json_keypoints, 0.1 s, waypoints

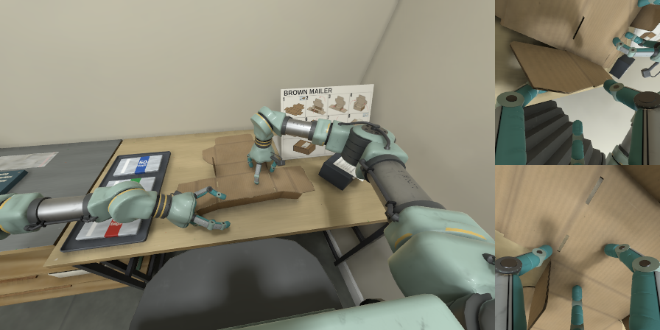R 557 -125 17, 0 1 -100, -11 99 1, 89, tips 0 -51 147, 47 27 146, -46 25 147. L 360 43 63, 6 -82 -57, 88 -23 41, 89, tips 0 53 146, 45 -26 147, -45 -26 147. Base. Camera 104 -10 533, 69 -9 -72, -13 -99 0
{"right": {"points": [557.0, -126.1, 137.1, 563.0, -179.2, 16.6, 551.5, -70.7, 17.7], "thumb": [0.0, -51.4, 146.6], "index": [47.1, 26.7, 146.3], "middle": [-45.7, 25.3, 146.5]}, "left": {"points": [353.0, 141.1, 131.8, 407.7, 30.5, 85.7, 311.9, 55.0, 41.0], "thumb": [0.0, 52.9, 146.4], "index": [45.1, -25.8, 146.6], "middle": [-45.0, -25.8, 146.8]}, "base": [0.0, 0.0, 0.000]}

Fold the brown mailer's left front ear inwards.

{"right": {"points": [552.8, -125.8, 123.1, 559.7, -184.3, 3.0, 547.3, -66.6, 3.3], "thumb": [0.0, -53.8, 146.7], "index": [52.6, 30.2, 147.3], "middle": [-47.7, 29.3, 147.3]}, "left": {"points": [382.1, 170.1, 135.6, 437.0, 59.6, 89.5, 340.9, 84.0, 44.8], "thumb": [0.0, 52.4, 146.6], "index": [45.3, -25.2, 146.7], "middle": [-45.3, -26.1, 146.8]}, "base": [0.0, 0.2, 0.000]}
